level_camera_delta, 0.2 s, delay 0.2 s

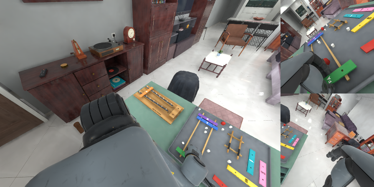R 488 212 -389, 0 100 0, 88 0 47, 96, tips 17 -13 122, 29 106 123, 6 107 125, -18 107 121. L 291 655 107, -1 100 0, -69 -1 -73, 23, tips 17 -25 124, 25 -65 125, 6 -66 125, -13 -40 66. Base. Head 62 46. Camera 682, 0 72 70, 100 0 0

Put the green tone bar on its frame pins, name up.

R500500500t500500500 L500500500500500500483t501484496i499509497m500506497r500500497 B500500500
